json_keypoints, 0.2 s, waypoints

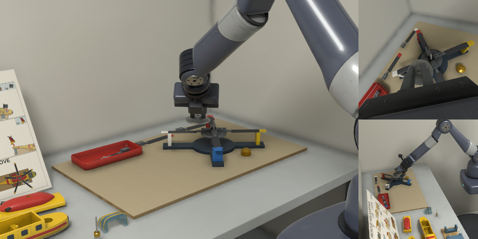R 689 -60 122, 54 -44 -71, -64 -77 -1, 18. Base. Camera -384 719 533, 79 -53 -31, -56 -83 -1
{"arm": {"points": [623.7, -7.3, 207.4, 701.0, -45.6, 121.8, 676.5, -75.2, 121.5]}, "base": [0.0, 0.0, 0.000]}

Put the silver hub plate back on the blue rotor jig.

{"arm": {"points": [629.4, -64.8, 201.9, 701.0, -110.2, 116.4, 688.1, -125.9, 116.2]}, "base": [-0.2, -0.1, 0.000]}
